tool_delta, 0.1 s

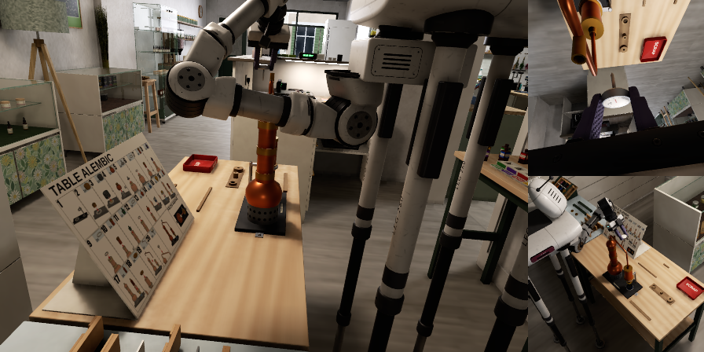R 3 47 1067, -7 82 57, -99 -1 -11, 35. Base. Camera 511, 2 35 94, 100 -6 0

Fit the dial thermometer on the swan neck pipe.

R512490446501500500496 B500500500
